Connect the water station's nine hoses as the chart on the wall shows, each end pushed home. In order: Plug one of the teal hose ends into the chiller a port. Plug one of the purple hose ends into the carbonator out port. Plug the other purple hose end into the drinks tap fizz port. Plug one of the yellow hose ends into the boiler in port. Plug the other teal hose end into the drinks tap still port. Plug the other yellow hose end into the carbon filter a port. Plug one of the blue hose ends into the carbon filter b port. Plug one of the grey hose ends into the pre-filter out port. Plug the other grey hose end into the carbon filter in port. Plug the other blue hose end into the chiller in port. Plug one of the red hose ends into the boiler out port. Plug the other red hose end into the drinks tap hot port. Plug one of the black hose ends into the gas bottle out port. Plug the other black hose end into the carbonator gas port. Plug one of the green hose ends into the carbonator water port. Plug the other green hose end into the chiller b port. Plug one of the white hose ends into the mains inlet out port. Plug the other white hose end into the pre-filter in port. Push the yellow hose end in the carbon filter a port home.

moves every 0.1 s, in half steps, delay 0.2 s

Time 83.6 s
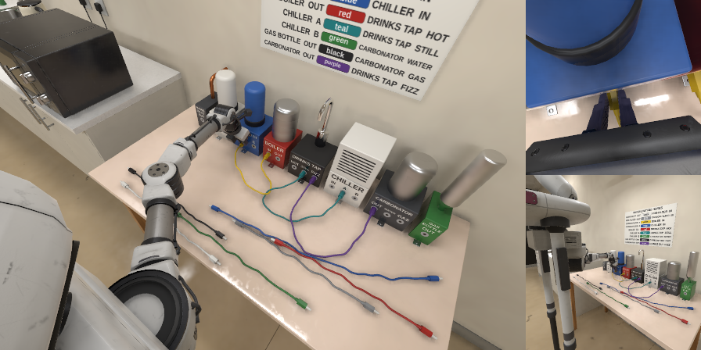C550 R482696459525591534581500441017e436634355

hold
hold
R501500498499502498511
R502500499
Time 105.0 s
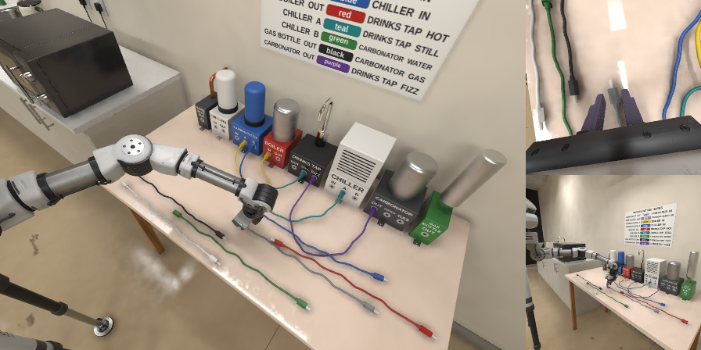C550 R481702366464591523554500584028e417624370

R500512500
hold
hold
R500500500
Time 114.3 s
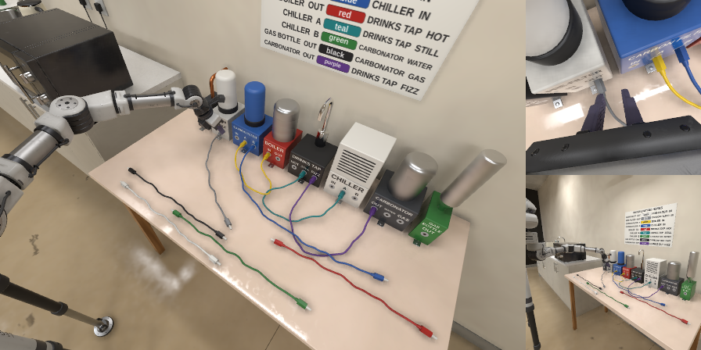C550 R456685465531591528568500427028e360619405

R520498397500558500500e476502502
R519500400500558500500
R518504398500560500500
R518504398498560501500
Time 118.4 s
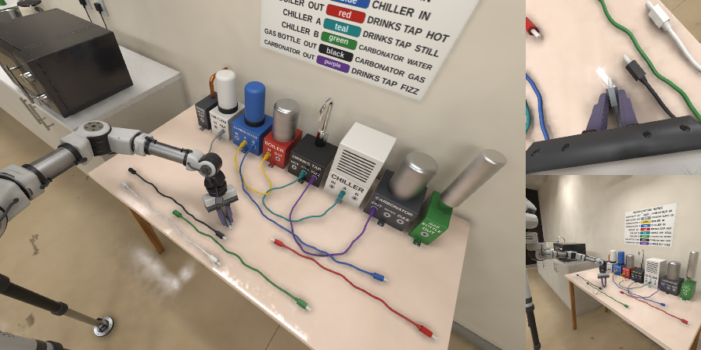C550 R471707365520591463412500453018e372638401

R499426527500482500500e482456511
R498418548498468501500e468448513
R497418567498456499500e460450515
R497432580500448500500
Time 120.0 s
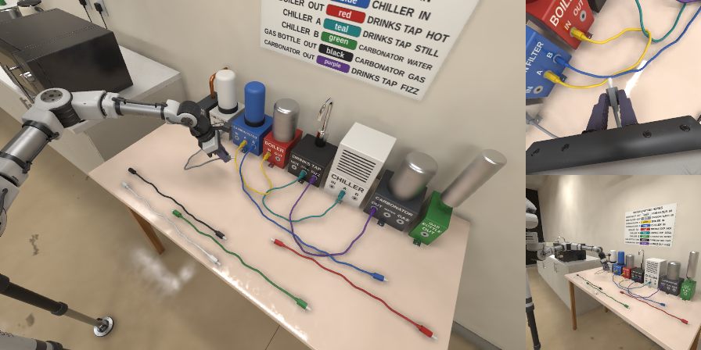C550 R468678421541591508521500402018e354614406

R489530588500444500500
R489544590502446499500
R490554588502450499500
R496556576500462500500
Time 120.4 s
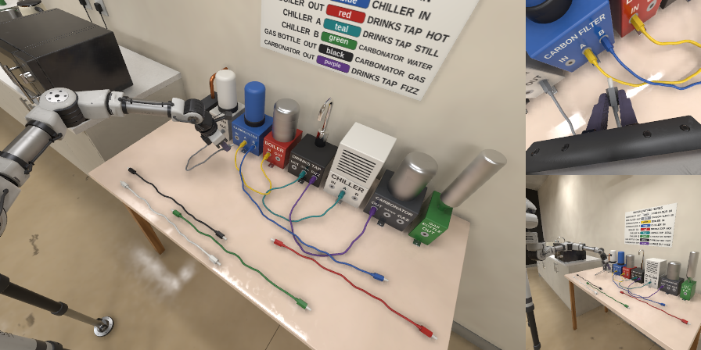C550 R465683440534591525559500420018e359614405

R504548559500474500500
R510532543502486499500e537522490
R512518528
R508506512
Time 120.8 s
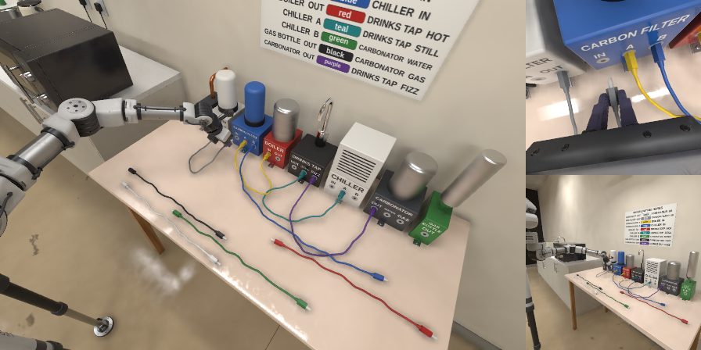C550 R464694456525591534580500440018e367622404

hold
R500500500
hold
hold
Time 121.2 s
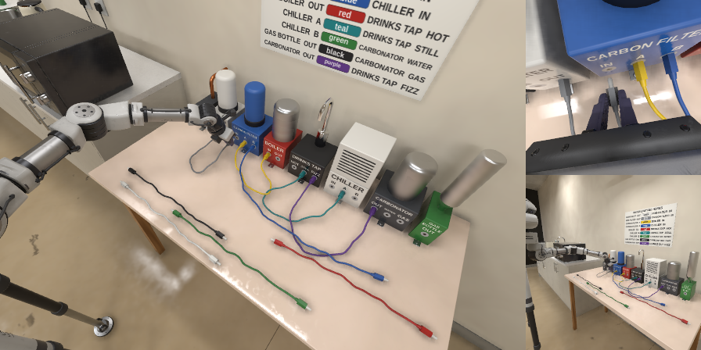C550 R466697459525590535581500442018e371624403

R504502501500498500500
R509502504
R510502506500498500500
R508500506
R506500509
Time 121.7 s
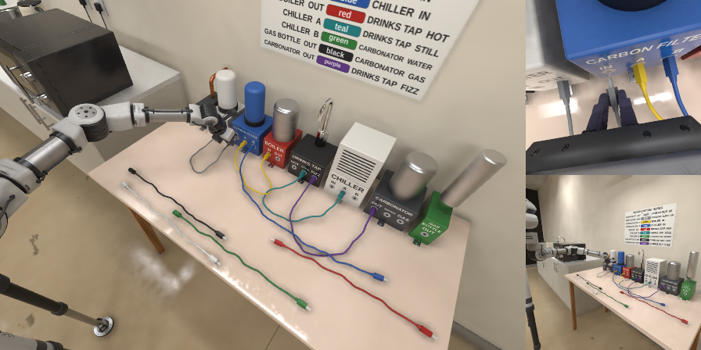C550 R467697460524590535582500443018e372624402

R507500511
R509500510
R508500508
R506500509
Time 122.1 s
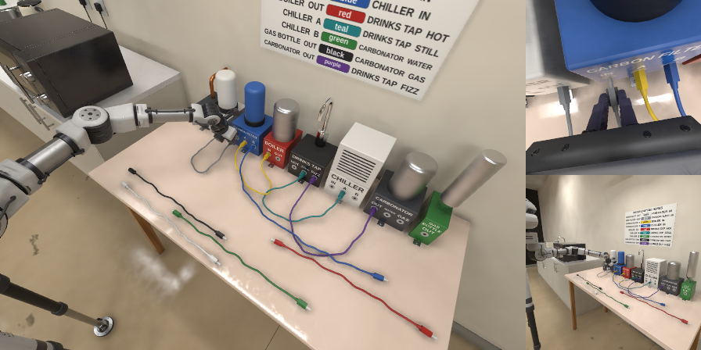C550 R469697462524590535582500443018e375625401

R508500508
R509500510
R510500514
R509500512
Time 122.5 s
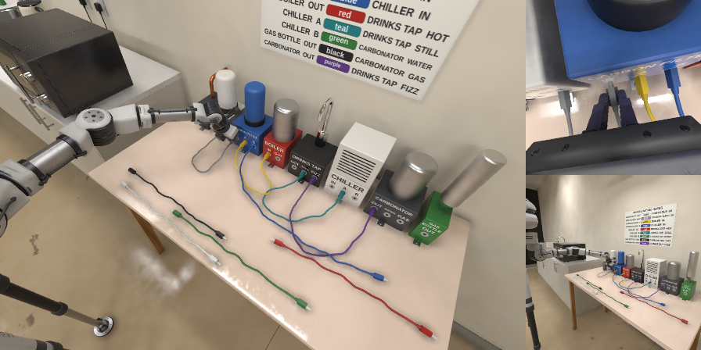C550 R470697463523591535582501443018e378626400

R512500513
R513500517
R515500519
hold
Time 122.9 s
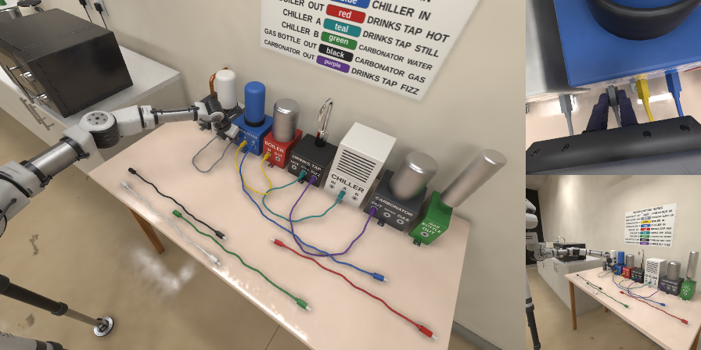C550 R471697465523591534582501443018e381627399

hold
R508500508
R505500505
R502500501
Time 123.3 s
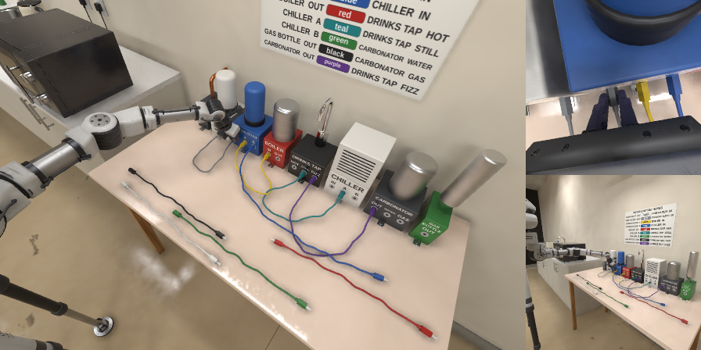C550 R471697465523591534582501443018e383628398

R502500499
R499500498
hold
hold
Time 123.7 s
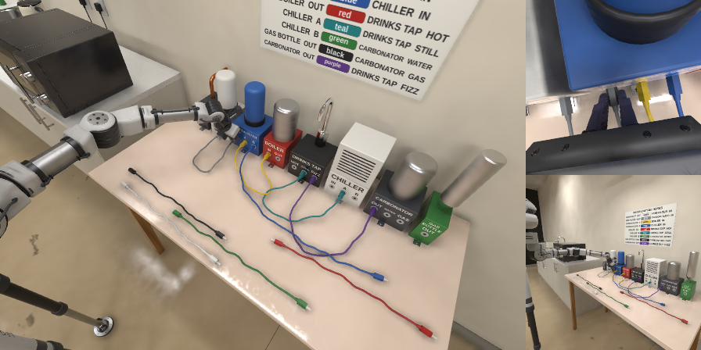C550 R471697465524591535582501443018e381628399

R502500499500500500510
hold
hold
hold
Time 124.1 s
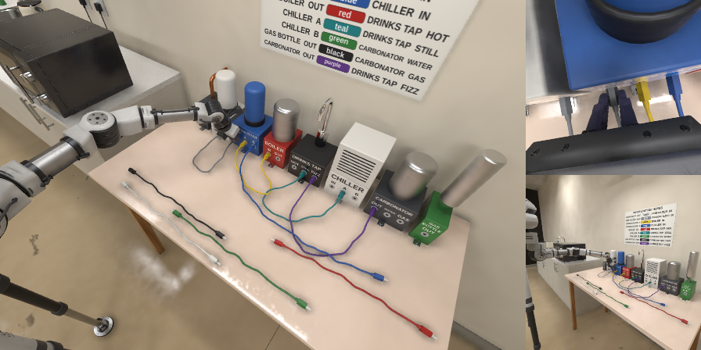C550 R471697465524590535582500443019e380628399

hold
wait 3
R497482497e493484504
R495464489500502500500e482468509
R494446471500514500500
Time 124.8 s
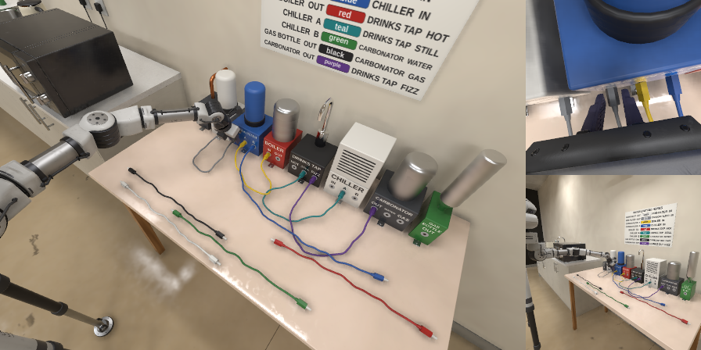C550 R471697465524590535582500443028e381628399

R492438448500526500500
R492444425500540500500
R494456408501552502500e436468517
R496468402499556502500e443476511
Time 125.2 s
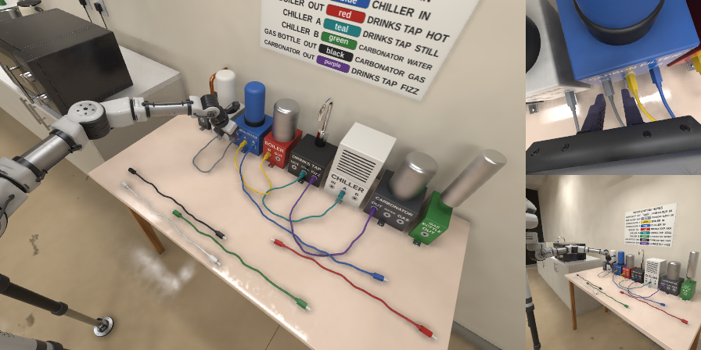C550 R470687459528590533576500436028e373620402

R497474397498558501500e451484509
R495478398498558501500
R495480398500558500500
R495486396501558502500
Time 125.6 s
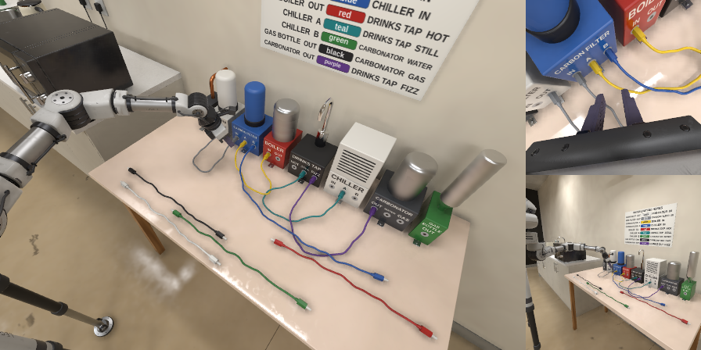C550 R469679439538590520546500411028e360614405

R492488394499558502500e476504502
R491490391498558501500e484504502
R491496391500556500500e492510502
R493506396500550500500e501516502
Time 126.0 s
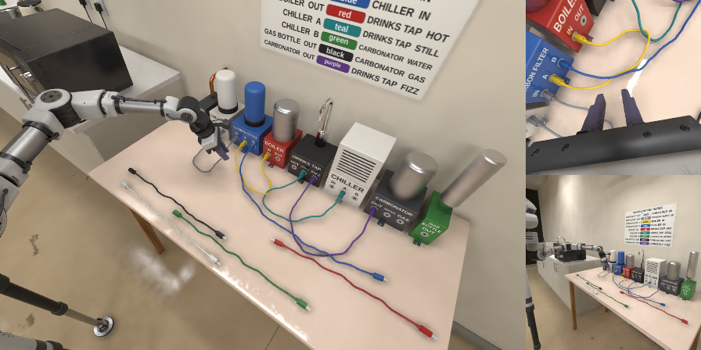C550 R468675417542591503505501400028e353615406

R492514409498542501500e504516501
R494518433498530501500
R497518457498516501500
R499512480500506500500
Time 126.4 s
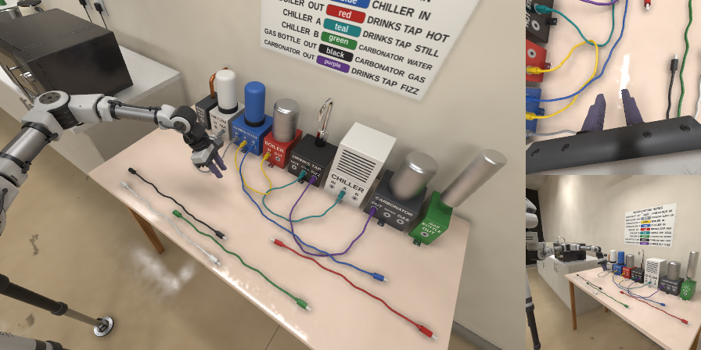C550 R466675395540591487469500405028e352617406

hold
hold
hold
hold
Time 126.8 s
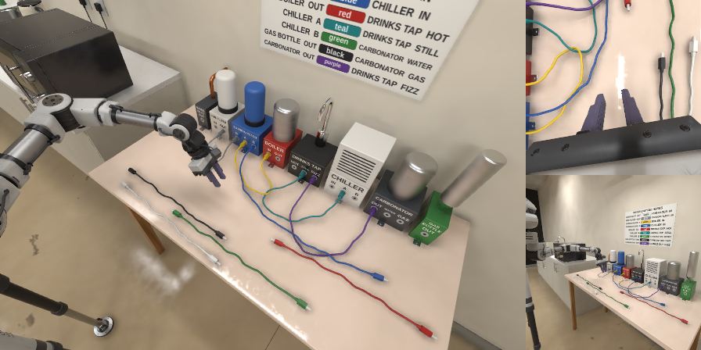C550 R465678390539591484462500407028e353619406

hold
B500498500
B500496500
B501493500
B501489500
B502486500
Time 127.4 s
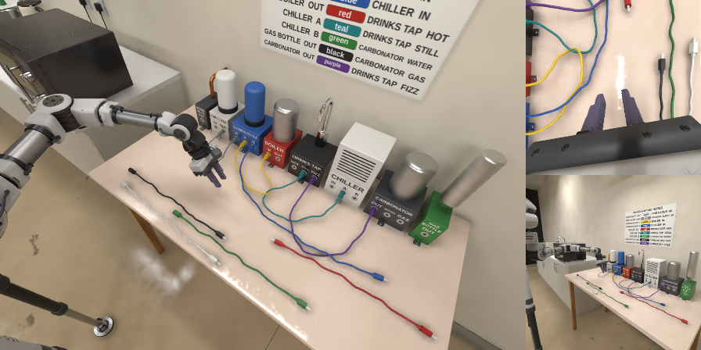C550 R466678389539591484462500407028e353619406

B502483500
B502481500
B502478500
B503475500
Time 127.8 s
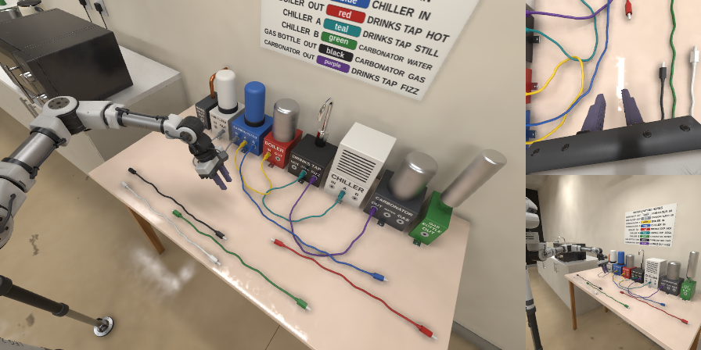C550 R472678386539591484462500407028e358619403

B503473500
B503470500
B504468500
B504466500
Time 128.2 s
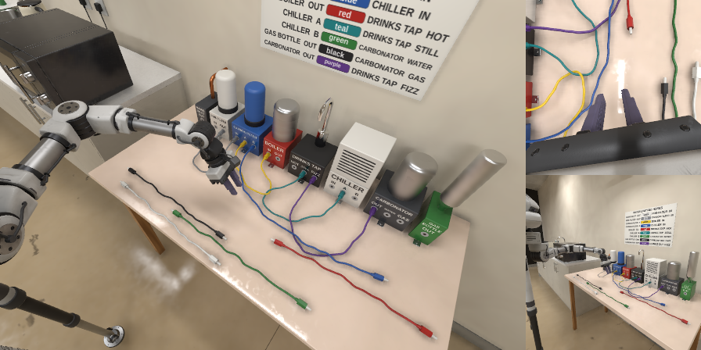C550 R482678381539591484462500407028e367619398

B504464500
B504462500
B505460501
B505459501
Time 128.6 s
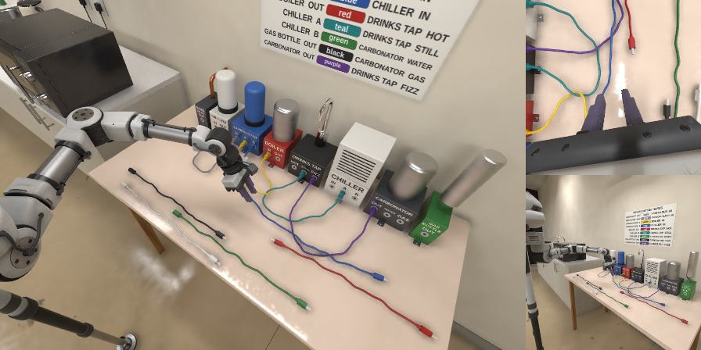C550 R495678374539591484462500407028e380619391

B505457500
B504456500
B505455500
B505455500
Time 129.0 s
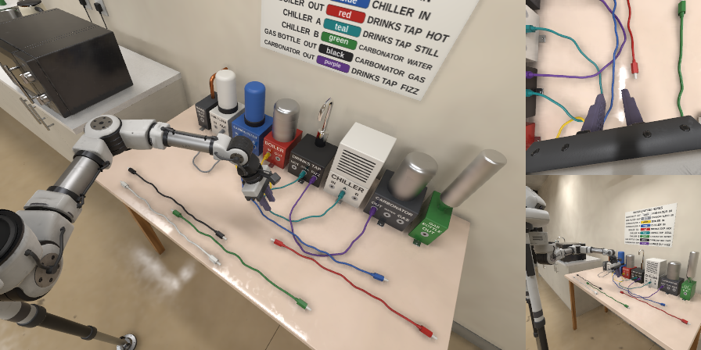C550 R510678365539591484462500407028e396619383

B505455500
R500500500 B505454500
B505454500
B505454500
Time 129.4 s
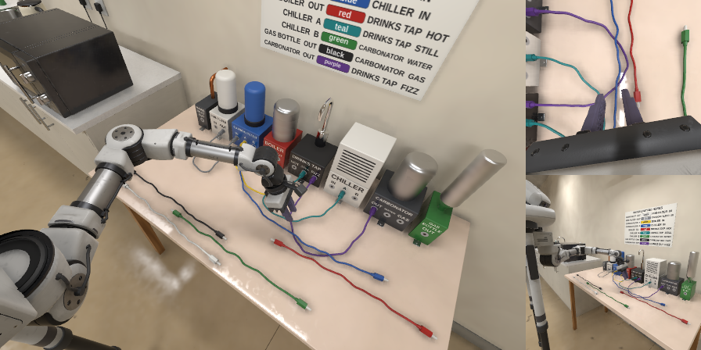C550 R528678356539591484462500407028e413619374

B505454500
B505455500
B505456500
B505457500
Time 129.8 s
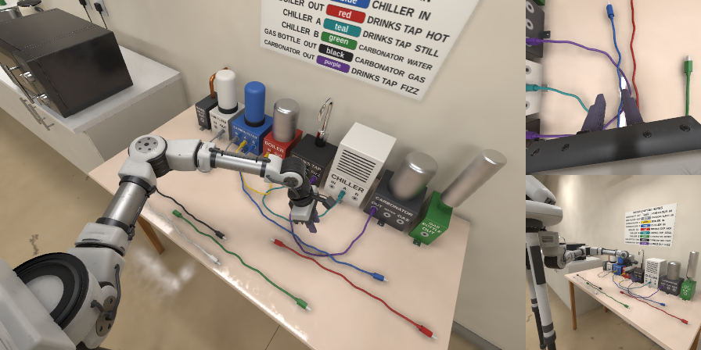C550 R545678346539591484462500407028e430619364

B505458501
B505459501
B504460500
B504462500
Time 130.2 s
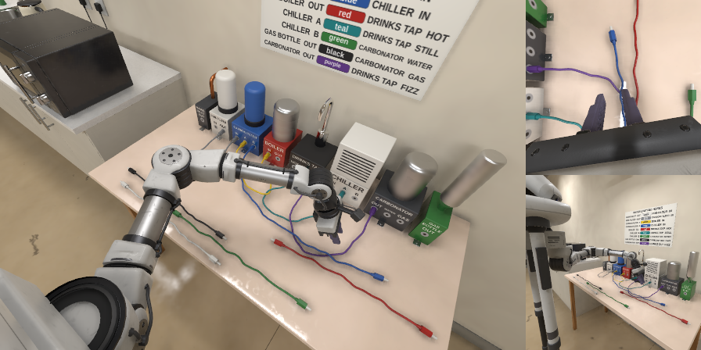C550 R561678338539591484462500407028e446619355

B504464500
B504467500
B503469500
B503471500
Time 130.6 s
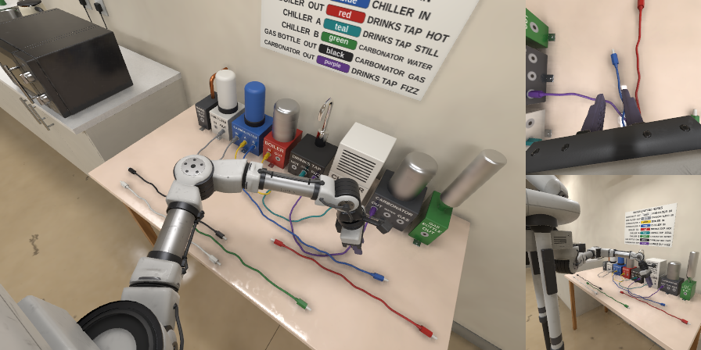C550 R575678330539591484462500407028e461619347

B503473500
B503476500
B503479500
B502481500
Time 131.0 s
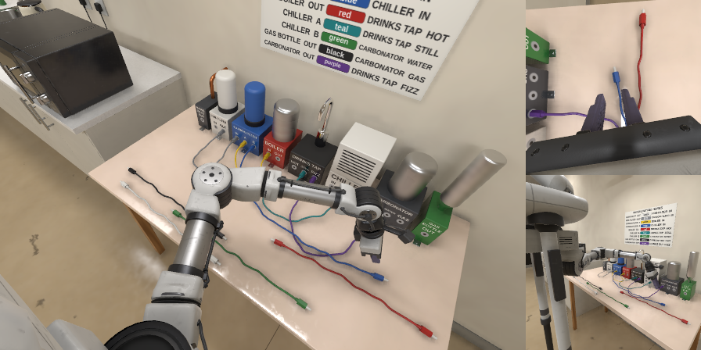C550 R586678324539591484462500407028e472619341

B501484500
B501487500
B501491500
B501494500
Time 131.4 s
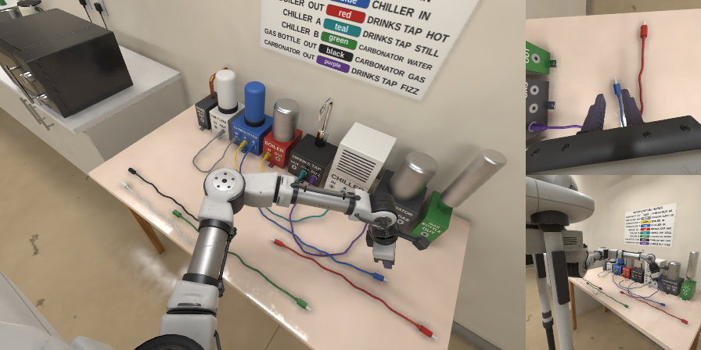C550 R593678320539591484462500407028e479619337

B501497500
hold
hold
hold
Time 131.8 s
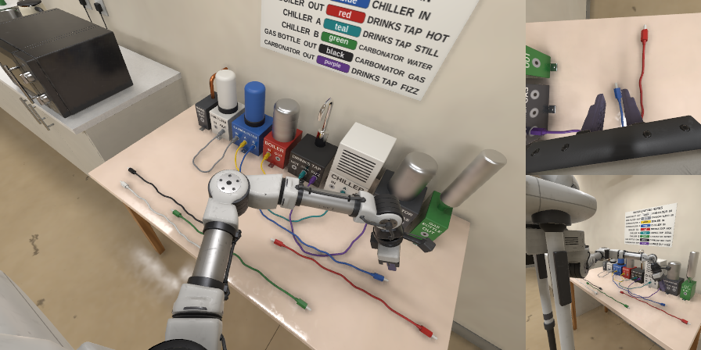C550 R595678319539591484462500407028e482619336

R499516498
R499536498
R497556497
R497566497e500528500
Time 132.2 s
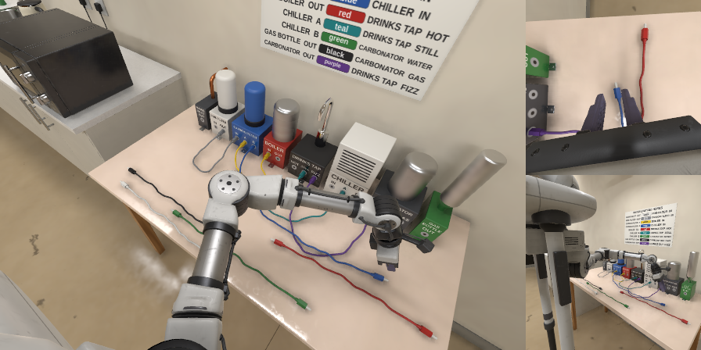C550 R595680319539591484462500407028e482619336

R497558497
R499540498
R500520500
hold
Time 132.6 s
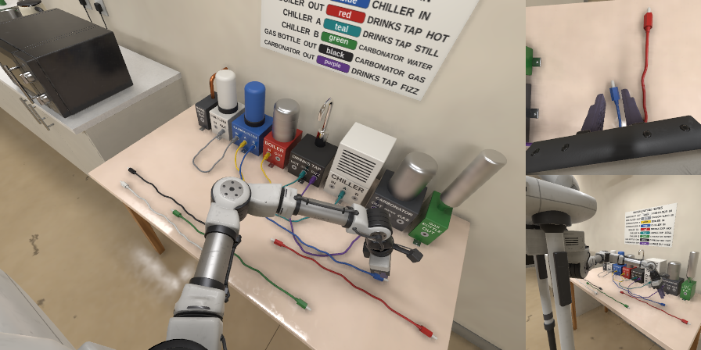C550 R594692318539590484462500407028e482625336

hold
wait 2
R502520499500502500500
R504538499
R504550501500502500500
